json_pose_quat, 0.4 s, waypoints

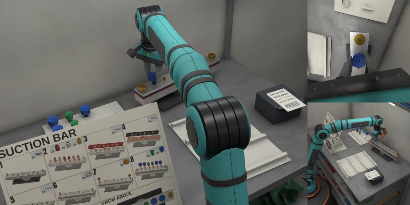R 774 -338 123, 0 -2 -100, 98 21 0, 36. Base. Camera -123 393 849, 63 -51 -59, -65 -76 -4
{"arm": {"position": [0.774, -0.338, 0.123], "rotation": [0.005, 0.628, 0.778, -0.006], "gripper": 0.036}, "base": [0.000, 0.000, 0.000]}

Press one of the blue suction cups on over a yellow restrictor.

{"arm": {"position": [0.774, -0.338, 0.110], "gripper": 0.026}}
